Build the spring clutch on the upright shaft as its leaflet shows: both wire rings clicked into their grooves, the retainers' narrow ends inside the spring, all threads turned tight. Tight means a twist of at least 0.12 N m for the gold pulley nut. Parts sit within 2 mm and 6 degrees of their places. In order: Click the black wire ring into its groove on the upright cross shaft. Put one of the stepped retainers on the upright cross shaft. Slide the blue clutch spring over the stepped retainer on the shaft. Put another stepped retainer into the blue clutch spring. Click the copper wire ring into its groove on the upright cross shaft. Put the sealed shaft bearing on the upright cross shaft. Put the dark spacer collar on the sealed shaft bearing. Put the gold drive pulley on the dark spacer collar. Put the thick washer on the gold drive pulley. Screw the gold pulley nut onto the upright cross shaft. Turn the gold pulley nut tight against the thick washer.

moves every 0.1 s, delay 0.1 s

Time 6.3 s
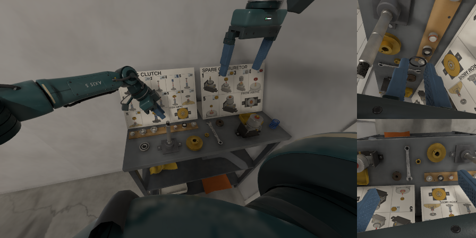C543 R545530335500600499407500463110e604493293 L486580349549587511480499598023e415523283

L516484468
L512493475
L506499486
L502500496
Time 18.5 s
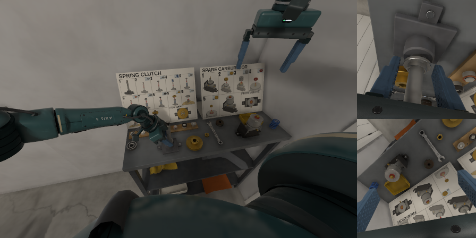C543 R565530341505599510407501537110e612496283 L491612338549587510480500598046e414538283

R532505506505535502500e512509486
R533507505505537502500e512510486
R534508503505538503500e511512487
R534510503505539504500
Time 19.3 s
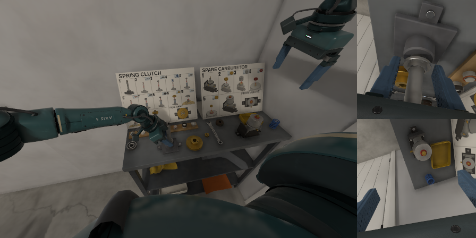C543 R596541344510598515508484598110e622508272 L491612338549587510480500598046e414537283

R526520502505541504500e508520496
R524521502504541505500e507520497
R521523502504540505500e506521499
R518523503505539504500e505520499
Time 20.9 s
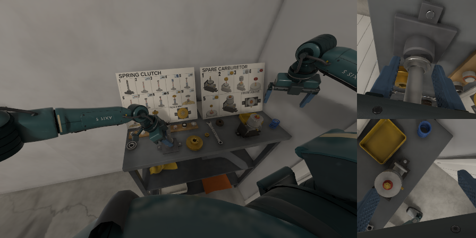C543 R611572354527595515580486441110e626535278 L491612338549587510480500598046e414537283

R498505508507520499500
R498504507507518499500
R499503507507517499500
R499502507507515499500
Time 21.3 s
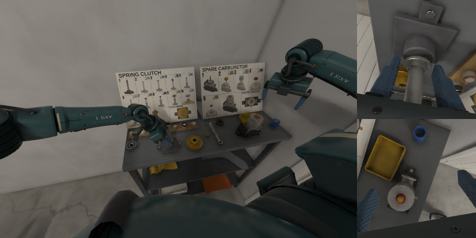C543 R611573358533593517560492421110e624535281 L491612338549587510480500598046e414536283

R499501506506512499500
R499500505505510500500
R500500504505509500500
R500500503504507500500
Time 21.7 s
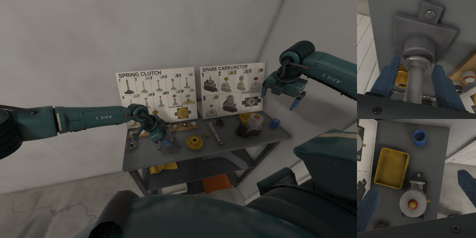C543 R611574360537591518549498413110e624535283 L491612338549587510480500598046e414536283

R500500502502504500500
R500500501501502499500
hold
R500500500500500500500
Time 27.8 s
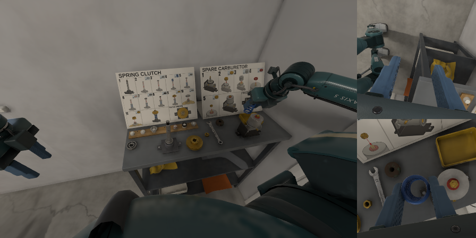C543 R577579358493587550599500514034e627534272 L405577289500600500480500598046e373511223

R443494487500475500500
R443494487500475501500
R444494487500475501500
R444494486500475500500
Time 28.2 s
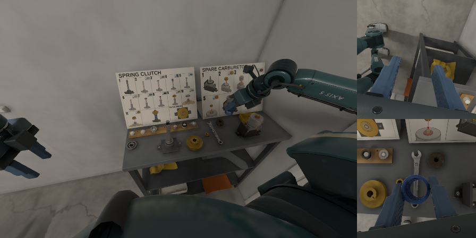C543 R549576352473586543584500554034e624535282 L405577289500600500480500598046e373511223

R444493486500476500500
R445493486500476500500
R445494486500475500500
R445494486500475500500e474500538 Le500500500
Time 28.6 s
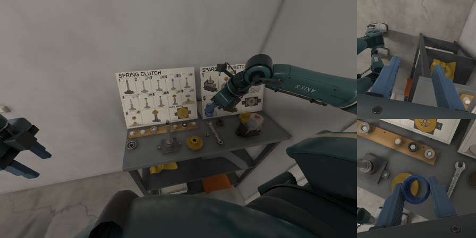C543 R527574347461587531562499579034e616537298 L405577289500600500480500598046e373511223

R445493486500475500500
R446493485500475500500
R446495485500476501500
R448495485500477501500
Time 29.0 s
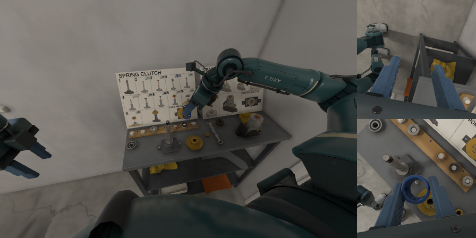C543 R503571341452587514528499596034e601537315 L405577289500600500480500598046e373511223

R458497488500481500500
R469498491500486500500e474498517
R484499495500492501500
hold
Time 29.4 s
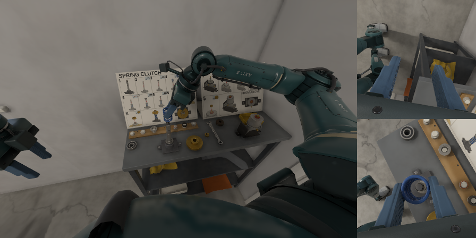C543 R489571337450587503506500600034e589537323 L405577289500600500480500598046e373511223

R500500500
hold
R500501500
R502510501
R503520502
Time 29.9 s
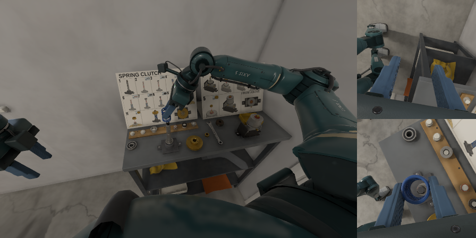C543 R489571337450586503506500600034e590538323 L405577289500600500480500598046e373511223

R502529501
R500535500
R499537500
R500536501
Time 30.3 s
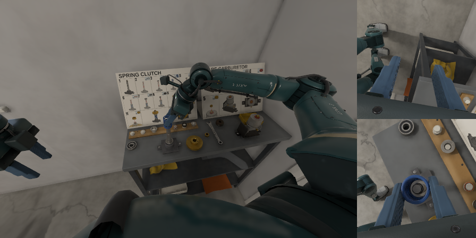C543 R489585337450586503506500600034e591543322 L405577289500600500480500598046e373511223

R500536501
R500535500
R500528500e500508499
R500520500e499504500
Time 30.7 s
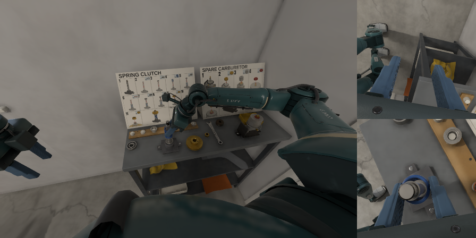C543 R489600337450586503506500600034e590549321 L405577289500600500480500598046e373511223

R500512500
R500506500500500500510
R501506500
hold
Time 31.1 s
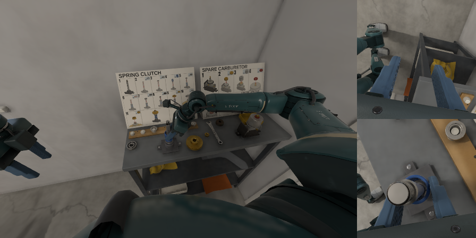C543 R489603337449586504506499600034e590549322 L405577289500600500480500598046e373511223

hold
hold
hold
hold
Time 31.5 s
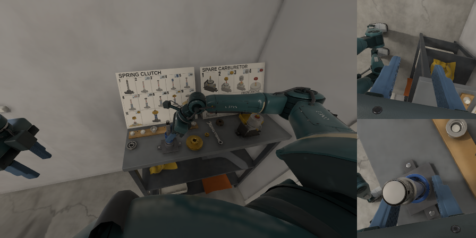C543 R489605337450586503506500600044e590550321 L405577289500600500480500598046e373511223

hold
hold
R511494500500500500503
R522489502500500499500
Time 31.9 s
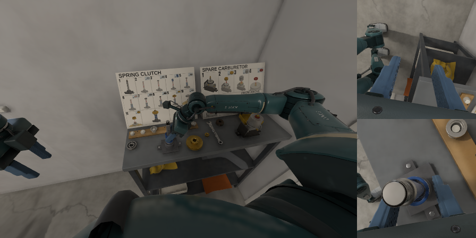C543 R491604337450586503506500600047e592549320 L405577289500600500480500598046e373511223

R527487513500498496500
R524489527499496492500
R514493542500495489500
R501498549500494487500
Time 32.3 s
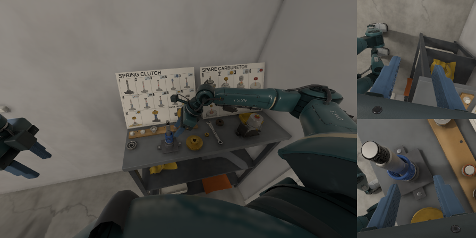C543 R500599346457590501502500600047e593545321 L405577289500600500480500598046e373511223

R486504545500493487500
R473509537501493487500
R462514520502494486500
R454517504502494486500
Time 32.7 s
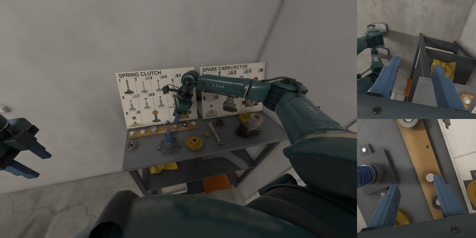C543 R493602363475597497492500600047e569545331 L405577289500600500480500598046e373511223

R451518495502494487500e433498508
R453517491503494488500
R461514491503495490500
R472511493502496492500
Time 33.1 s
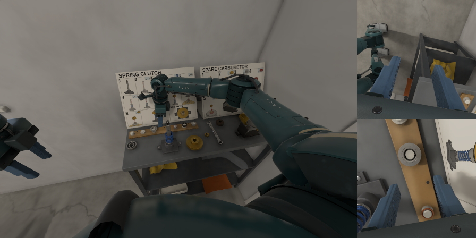C543 R471610361496600499482500598047e542545332 L405577289500600500480500598046e373511223

R486506496
R495502499
hold
hold
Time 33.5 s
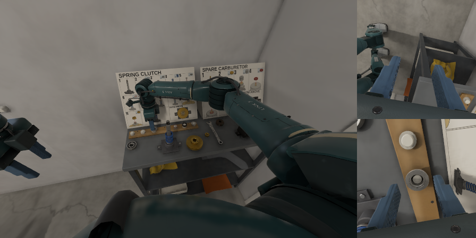C543 R467611360500600500480500598047e536546331 L405577289500600500480500598046e373511223

R501507500
R503513501
R503514501
R501511501
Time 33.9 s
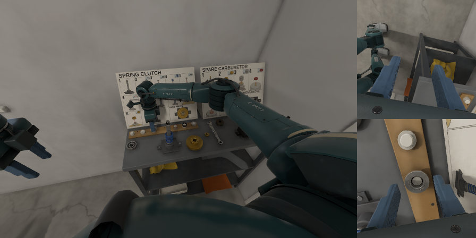C543 R468615360500600500480500598047e536548331 L405577289500600500480500598046e373511223

R500507500
hold
hold
R500500500500500500475
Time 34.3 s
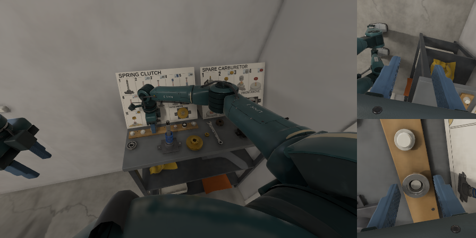C543 R468617360500600500480500598047e536549331 L405577289500600500480500598046e373511223

hold
hold
hold
hold
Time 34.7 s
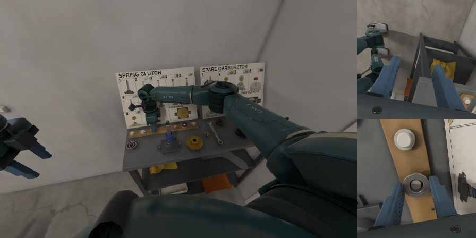C543 R468617361500600500480500598035e536549331 L405577289500600500480500598046e373511223

hold
R500488499
R501474499
R505461496
R508453492
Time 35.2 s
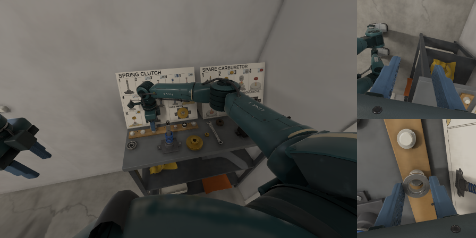C543 R468610360500600500480500598035e539544332 L405577289500600500480500598046e373511223

R512450488
R516452484500500499500
R519455480
R523459476
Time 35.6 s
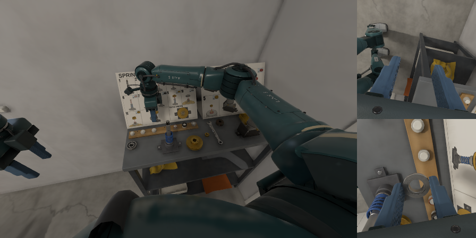C543 R474588354500600501480499598035e548533333 L405577289500600500480500598046e373511223

R528469471
R532480467
R528491471
R521500478
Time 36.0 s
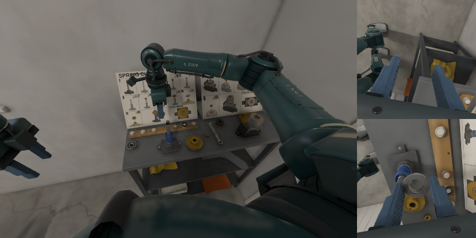C543 R487576340500600501480499598035e562529332 L405577289500600500480500598046e373511223

R511503488
hold
R500500500
R500500500
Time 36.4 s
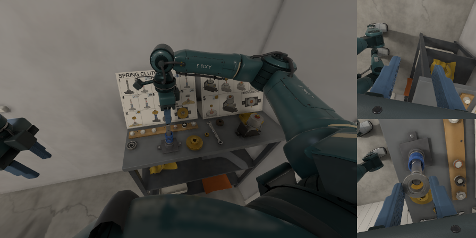C543 R490577337500600500480500598035e565530332 L405577289500600500480500598046e373511223

R500501500
R500510500
R501519500
R501521501
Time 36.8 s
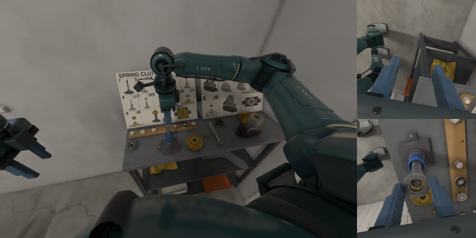C543 R491581337500600500480500598035e565532332 L405577289500600500480500598046e373511223

R500521501
R500526500
R500532500
R500530500
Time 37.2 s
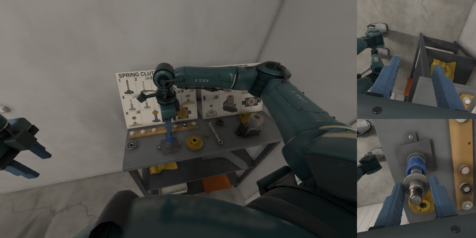C543 R491593337500600500480500598035e565537332 L405577289500600500480500598046e373511223

R500523500e500506500
R500513500e499502500
R500505501500500500510
hold
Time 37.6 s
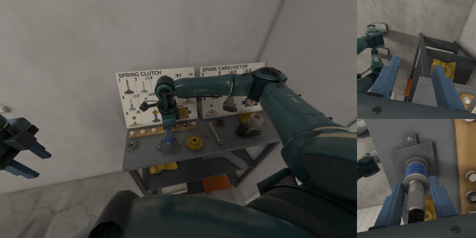C543 R491599337500600500480500598043e565539332 L405577289500600500480500598046e373511223

R500502500
hold
hold
hold
R510499503
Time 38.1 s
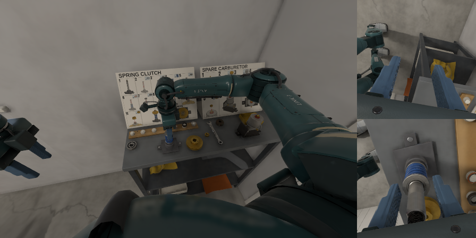C543 R491600337500600500480500598045e565540332 L405577289500600500480500598046e373511223

R519498507
R522500517
R518505527500500501490
R509510537
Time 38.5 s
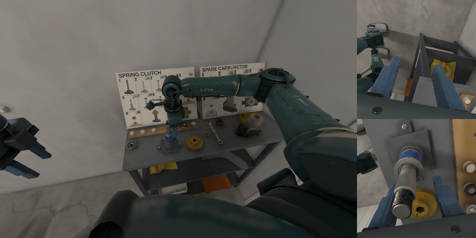C543 R498600342500600500480500598045e573540330 L405577289500600500480500598046e373511223

R500514543
R495519544
R494523540
R495523527
